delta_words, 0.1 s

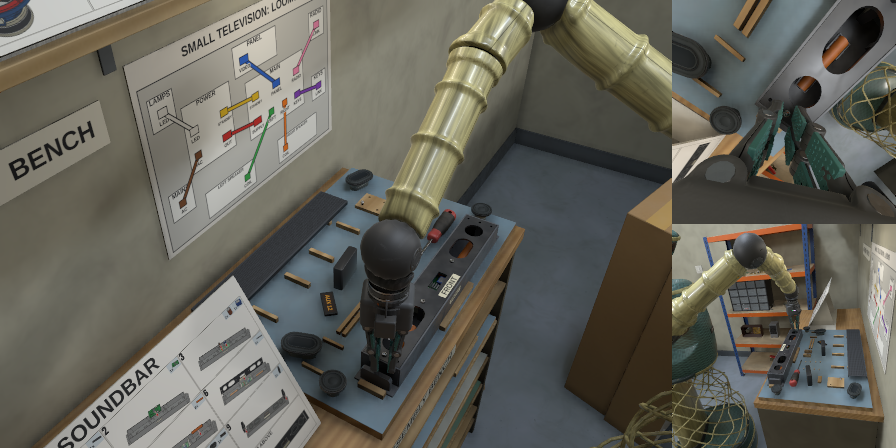R 75 809 665, 0 100 0, 99 0 -14, 15. Base. Camera 897, 0 62 78, 100 1 0

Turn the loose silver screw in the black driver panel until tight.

R up 4 away 1 ccw 1 open 8 B500500500
